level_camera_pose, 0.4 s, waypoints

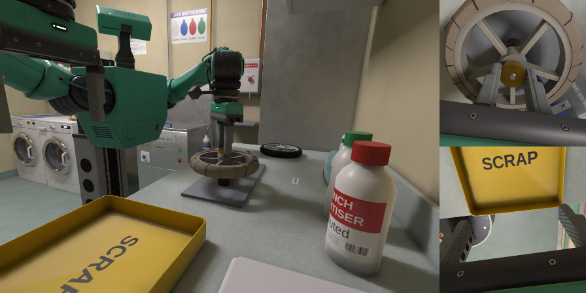R -214 30 281, 0 100 0, -31 0 -95, 110. L 17 131 559, 1 100 0, -39 1 92, 29. Base. Camera 248, 1 22 97, 100 -2 0
R447508320500600500469500405110 L504533390501600500461501592029 B500500500

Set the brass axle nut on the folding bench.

L504533390501600500431501573001
